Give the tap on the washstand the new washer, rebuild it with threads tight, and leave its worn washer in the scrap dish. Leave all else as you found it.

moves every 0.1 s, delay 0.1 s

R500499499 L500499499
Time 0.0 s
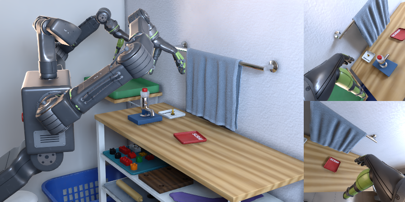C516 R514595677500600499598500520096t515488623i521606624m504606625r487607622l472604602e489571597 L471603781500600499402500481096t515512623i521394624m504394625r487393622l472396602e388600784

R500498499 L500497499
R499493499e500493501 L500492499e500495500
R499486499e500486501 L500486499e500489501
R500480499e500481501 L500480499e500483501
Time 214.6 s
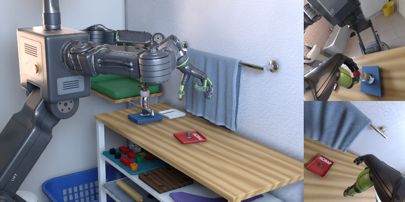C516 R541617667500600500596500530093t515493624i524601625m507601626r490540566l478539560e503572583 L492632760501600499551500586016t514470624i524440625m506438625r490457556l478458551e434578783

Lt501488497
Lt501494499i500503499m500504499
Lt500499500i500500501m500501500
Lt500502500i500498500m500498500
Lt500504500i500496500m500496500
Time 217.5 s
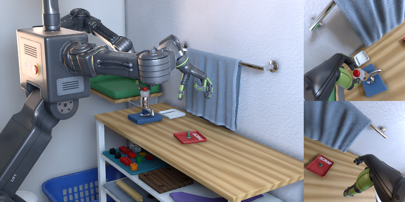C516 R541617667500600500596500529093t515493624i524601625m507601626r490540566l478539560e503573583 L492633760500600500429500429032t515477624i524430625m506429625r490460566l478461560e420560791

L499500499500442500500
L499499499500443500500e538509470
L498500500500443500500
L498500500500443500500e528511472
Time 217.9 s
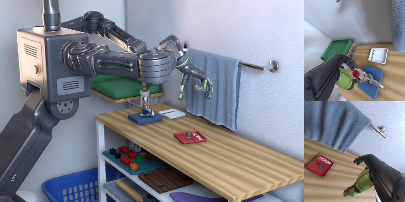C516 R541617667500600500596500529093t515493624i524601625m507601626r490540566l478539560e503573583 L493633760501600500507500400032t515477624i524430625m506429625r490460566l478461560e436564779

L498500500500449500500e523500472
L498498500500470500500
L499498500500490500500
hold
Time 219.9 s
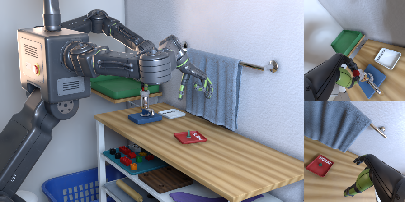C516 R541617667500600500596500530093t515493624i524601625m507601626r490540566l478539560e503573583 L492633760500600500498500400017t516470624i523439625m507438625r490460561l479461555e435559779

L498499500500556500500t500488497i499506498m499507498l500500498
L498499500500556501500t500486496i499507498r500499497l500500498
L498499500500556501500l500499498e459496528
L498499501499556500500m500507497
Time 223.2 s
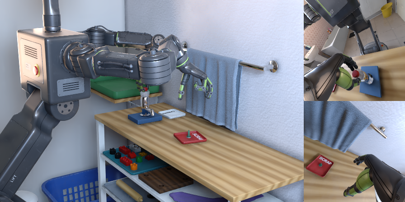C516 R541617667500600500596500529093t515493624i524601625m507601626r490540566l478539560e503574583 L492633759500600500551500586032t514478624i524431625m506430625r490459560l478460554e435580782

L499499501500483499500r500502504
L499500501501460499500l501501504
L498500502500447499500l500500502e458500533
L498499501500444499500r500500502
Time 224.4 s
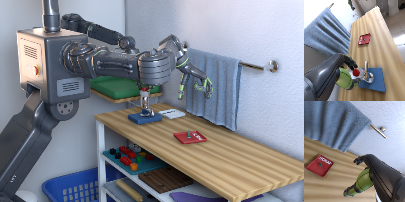C516 R541617667500600500596500529093t515493624i524601625m507601626r490540566l478539560e503574583 L492633760500600500409500540032t515477624i524430625m506430625r490460566l478461559e404562799

L499499499500470500500m500499500
L499499500500468500500
L500499500500464499500
L500498500500459499500
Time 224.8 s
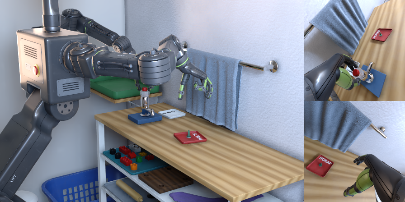C516 R541617667500600500596500530093t515493624i524601625m507601626r490540566l478539560e503574583 L492633760499600501400499495032t515477624i524430625m506430625r490460566l478461559e407561798

L500498499499454499500
L500498499499448499500e538498480
L500499500500444500500
L500499500501443500500e545502470
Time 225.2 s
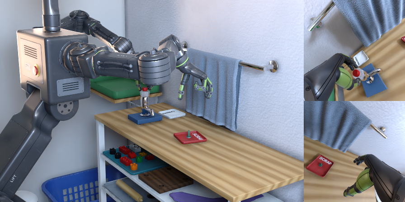C516 R541617667500600500596500529093t515493624i524601625m507601626r490540566l478539560e503574583 L492633759501600499428500430032t515477624i524430625m506429625r490460566l478461559e422562790

L499500500500443500500
L498499500500443500500e536509470
L498500500500443500500
L498499499500443500500e528503469
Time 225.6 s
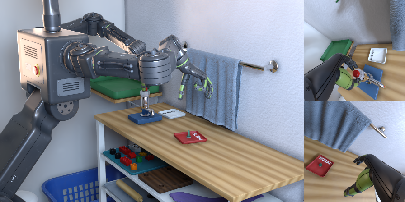C516 R541617667500600500596500529093t515493624i524601625m507601626r490540566l478539560e503574583 L492633760501600500505500400032t515477624i524430625m506429625r490460566l478461559e437566778

L498499500499457500500e519495476
L499498500500479500500
hold
hold
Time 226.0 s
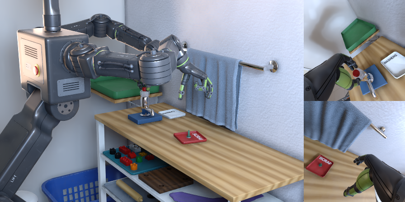C516 R541617667500600500596500530093t515493624i524601625m507601626r490540566l478539560e503574583 L492633759500600500553500415032t515477624i524430625m506429625r490460566l478461559e442565772

hold
Lt500495500i500505500m500504500
hold
Lt500495500i500505500m500504500
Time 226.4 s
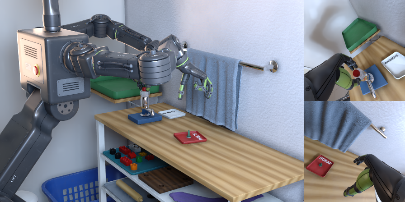C516 R541617667500600500596500530093t515493624i524601625m507601626r490540566l478539560e503574583 L492633759500600500553500415027t515474624i524433625m506431625r490460566l478461559e442565772

Lt500496500i500505500m500504500
Lt500496500i500505500m500504500
Lt500496500i500503500m500504500
Lt500501500i500499500m500504500
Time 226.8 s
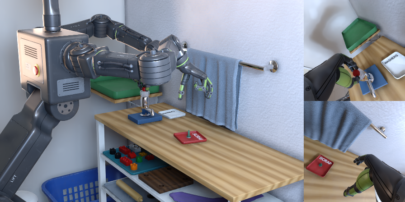C516 R541617667500600500596500529093t515493624i524601625m507601626r490540566l478539560e503574583 L492633759500600500553500415018t515470625i524437626m506437625r490460566l478461559e442565772

Lt500498499i499502499m501500500
Lt501492498i499505499m500502499r500500499l500500499
Lt501488497i499507498m500504498r500500497l501500497
L499499500500513500500
L499499501500535500500i499507498r500500497l501499497
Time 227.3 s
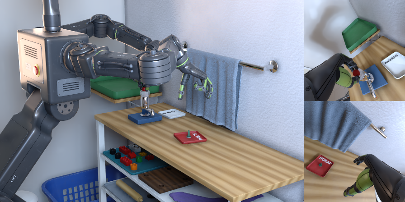C516 R541617667500600500596500530093t515493624i524601625m507601626r490540566l478539560e503574583 L492633759500600500546500411017t515469624i524438626m506437625r490460564l479461557e441564773

L499499501500550500500r500500497l501500498e479484520
L498498501500556500500t502489497m500505498r500500497l500500498
L498499501500557500500t502487496i499507498r500500497l500500498e468486527
L499499501500556500500t502485496i499508498m500506498r500500497l500500498
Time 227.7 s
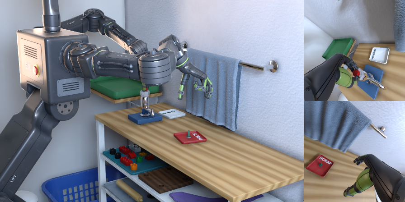C516 R541617667500600500596500530093t515493624i524601625m507601626r490540566l478539560e503574583 L492633760500600500469500405016t515469624i524438625m506438625r490460560l479460554e430558783

L499499501500556500500l500499498
L499499501500556500500r500499498l500499498e458499527
L498499501500554501500
L498500501500550501500
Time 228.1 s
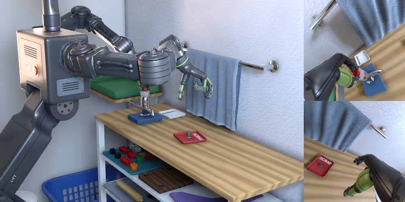C516 R541617667500600500596500530093t515493624i524601625m507601626r490540566l478539560e503574583 L492633760499600501408500460016t515469624i525438626m507438625r491459558l479459552e413557794

L498500500499545500500r499499499l500499499e477494508
L498500501499538500500
L499500501499531500500
L499500501499528500500t500487496m499506497r500499499
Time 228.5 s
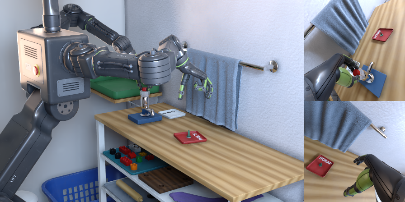C516 R541617667500600500596500529093t515493624i524601625m507601626r490540566l478539560e503574583 L492633759500600500402500517016t515468624i525438626m507437625r490458557l478458551e406555797

L499500501500528500500e495526509
L499500501500530500500e497544511
L498501501500532500500
L498501501500533500500
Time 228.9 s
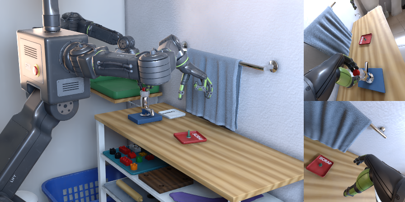C516 R541617667500600500596500529093t515493624i524601625m507601626r490540566l478539560e503574583 L492633759500600500419500558016t515468624i525438626m506438625r490458556l478458551e404569800

L498501501501538501500
L498501501501545501500
L498501500501550501500e537516484
L498501500501554501500
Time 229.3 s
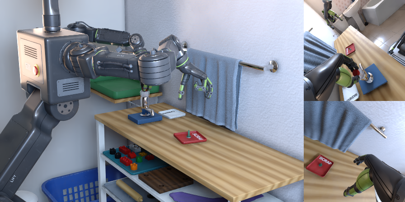C516 R541617667500600500596500529093t515493624i524601625m507601626r490540566l478539560e503574583 L492633760500600500469500595016t514468624i524438626m506437625r490458556l478458551e414578796

L498501500501557501500e550505469
L498501500501557501500
L497500500501547501500
L497500500501525501500t503486496r500499500
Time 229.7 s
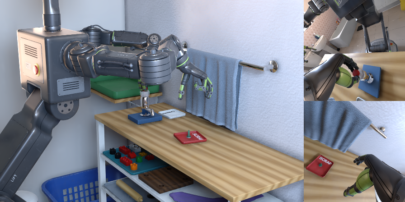C516 R541617667500600500596500529093t515493624i524601625m507601626r490540566l478539560e503573583 L492633760501600499545500589016t514469624i524439626m506438624r490458556l478458551e433580784

hold
hold
hold
Lt501492498i499504499m500502499
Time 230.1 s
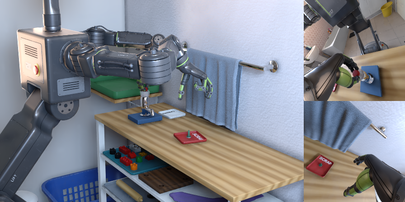C516 R541617667500600500596500530093t515493624i524601625m507601626r490540566l478539560e503573583 L492633760501600499551501586016t514470624i524439626m506438624r490457556l478458551e434580783

Lt500499500i500501500m500501500
Lt500502500i500498500m500498500
Lt500503500i500496500m500496500
Lt501506499i500490499m500491500r500501502l500501501
Lt501506500i500490500r500502503l500502504
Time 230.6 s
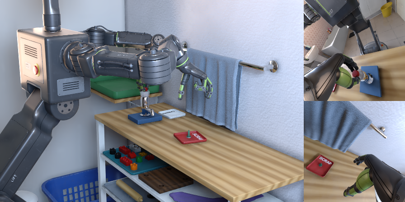C516 R541617667500600500596500529093t515493624i524601625m507601626r490540566l478539560e503573583 L492633760500600500551500586024t514474624i524435625m506434624r490457557l478459551e434580783

Lt501503500i500491500m500496501r500503504l500501503
Li500498500r500501506l501501505
L499499500500489500500i500501500e494498506
L499499500500467499500r500500504l500500503
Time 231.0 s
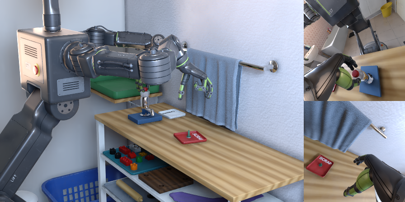C516 R541617667500600500596500530093t515493624i524601625m507601626r490540566l478539560e503573583 L492633759500600500545500589033t515477624i524428625m506430625r490460563l479460557e433580784

Re500501500 L498499502500450499500l500500502e460498532
L498499502500445499500r500500502
L499499501500445499500m501500500e455493527
L500499500500447499500m501502500l500500501
